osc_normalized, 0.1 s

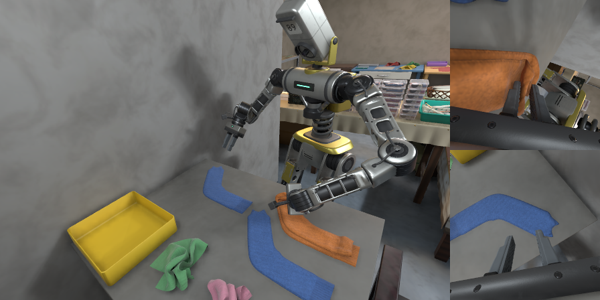R 423 -176 144, 57 5 -82, 9 -100 0, 36. L 338 193 33, -41 -67 -62, -32 -52 79, 17. Base. Camera 850 722 637, -37 -81 -45, -89 46 -8

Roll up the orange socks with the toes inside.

[0.000, 0.000, 0.000, 0.000, 0.000, 0.000, 0.34, 0.012, 0.016, 0.026, 0.000, 0.000, 0.000, 0.69, 0.000, 0.000, 0.000]
